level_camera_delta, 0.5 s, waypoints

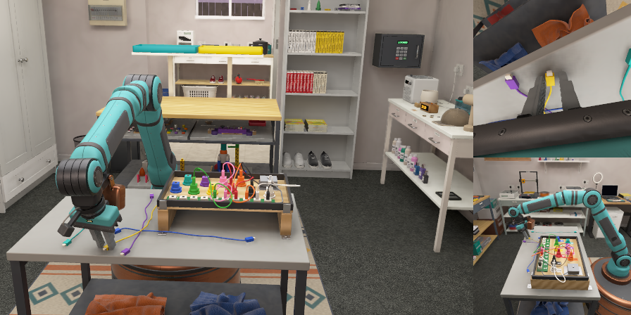R -323 551 1044, 11 93 36, -96 0 28, 22. Camera 568, 1 29 96, 100 -2 0

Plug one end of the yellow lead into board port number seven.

R503463514466500510500
